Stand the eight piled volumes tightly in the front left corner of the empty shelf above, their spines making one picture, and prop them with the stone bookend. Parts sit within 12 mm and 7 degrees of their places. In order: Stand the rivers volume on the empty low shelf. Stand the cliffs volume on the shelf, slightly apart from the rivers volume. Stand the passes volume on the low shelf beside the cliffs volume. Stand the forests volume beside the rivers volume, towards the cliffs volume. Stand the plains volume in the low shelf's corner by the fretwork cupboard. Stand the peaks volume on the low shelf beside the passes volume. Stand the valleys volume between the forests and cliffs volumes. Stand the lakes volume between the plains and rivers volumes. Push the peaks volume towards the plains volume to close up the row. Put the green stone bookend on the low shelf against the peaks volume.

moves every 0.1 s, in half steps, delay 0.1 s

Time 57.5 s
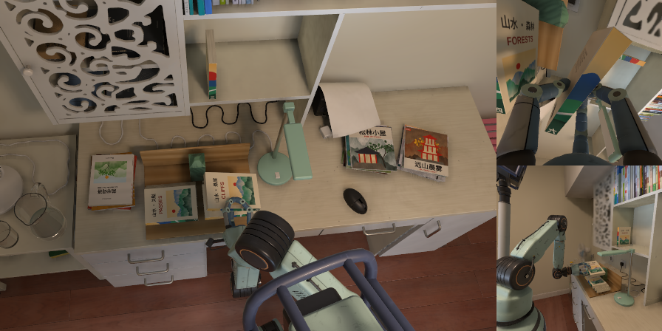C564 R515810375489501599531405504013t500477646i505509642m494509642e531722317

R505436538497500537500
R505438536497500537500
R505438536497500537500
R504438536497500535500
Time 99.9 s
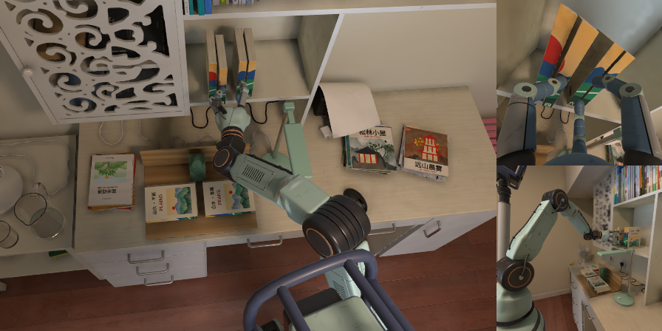C564 R512755436502514599600500498044t500470646i526515646m474515647e558703318

R498500516t500499501
R499500508
hold
hold
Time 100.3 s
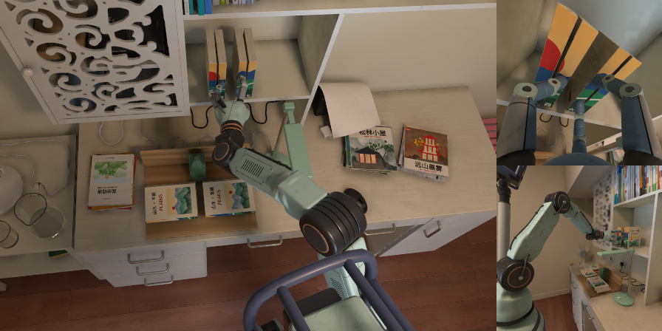C564 R511755439502513599600500498044t500470647i526515646m474515647e558704319

hold
hold
hold
R501500485
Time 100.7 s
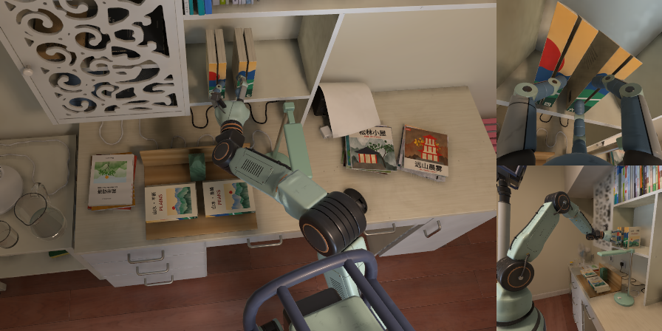C564 R511755439502513599600500498045t500469647i526515646m474515647e558704319

R503500469
R504500444
R501504423501500498500m499500500
R483516416501498492500
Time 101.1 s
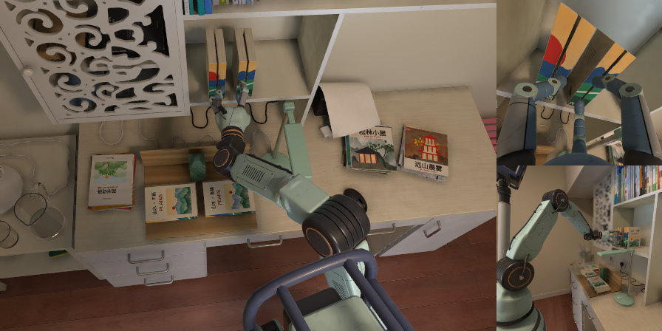C564 R512755430502513599600500498045t500469647i526515646m474515647e560700314

R462532419500494483500
R449546427502492479500
R445554430502492479500
R448556433502492479500
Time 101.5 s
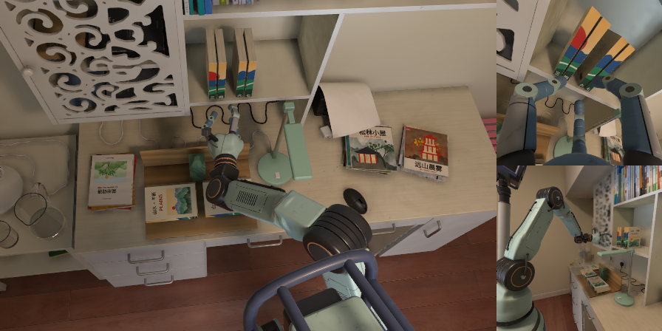C564 R503763413499512599599488502045t500469647i526515646m473515647e555700310

R451558432502492479500
R453560433502490479500
R455562433500490477500
R459564433501490475500
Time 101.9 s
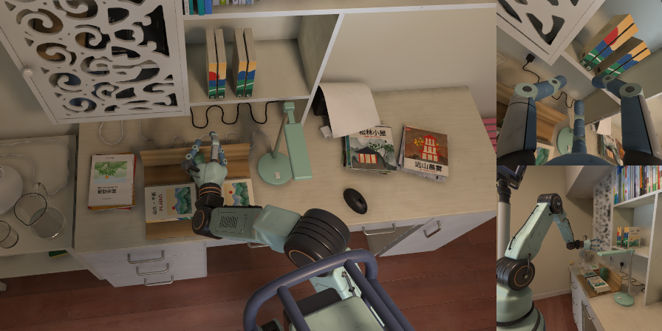C564 R493776398494512599596472509045t500469647i526515646m473515647e546705309

R461564434501490475500
R464566433502490477500
R466568433502490477500
R467568434500492477500
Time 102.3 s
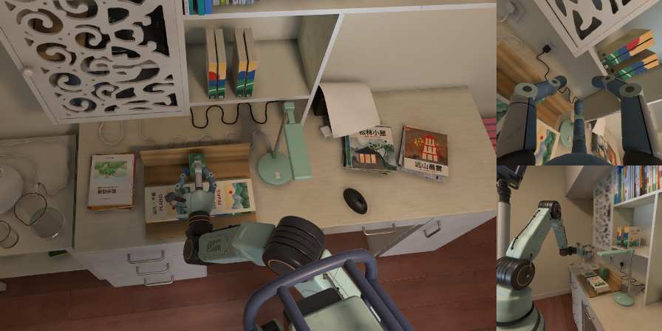C564 R484790383489512599588455515045t500469647i526515646m473515647e535712307

R467570434500492477500
R468570432502490479500
R467570434502490479500
R469574437502490477500
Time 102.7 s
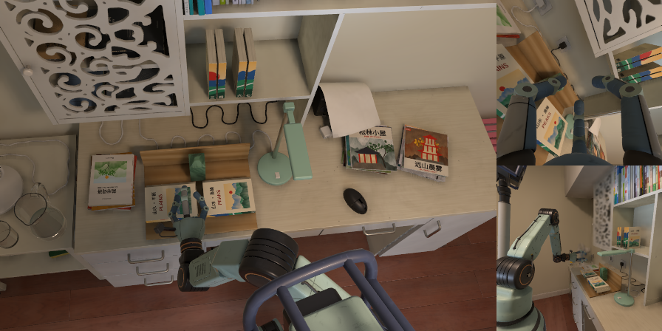C564 R477805369485513598578441520045t500469647i526515646m473515647e523721302

R469578441500490477500
R472582449500490477500
R473586458500490477500
R477586470502492479500
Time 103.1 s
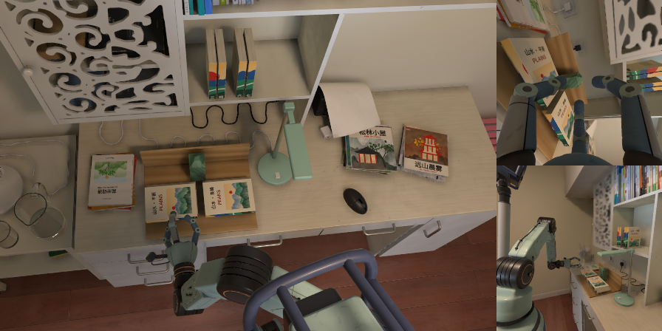C564 R470822357480515597565428524045t500469647i526515646m473515647e513735298

R481582478501492481500
R487562489501494485500
R493538495499496491500
R498518499
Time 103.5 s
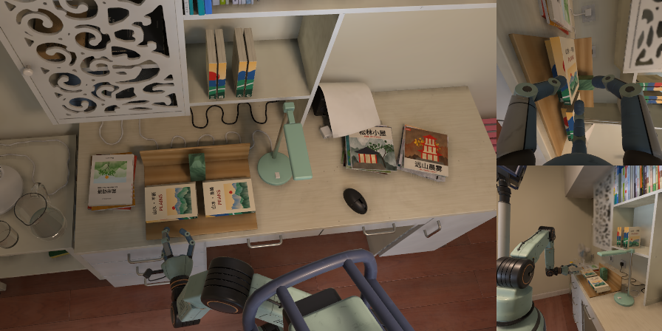C564 R466838353478516596554420526045t500469647i526515646m473515647e507746297

hold
R500500500500498500500
hold
R500500500
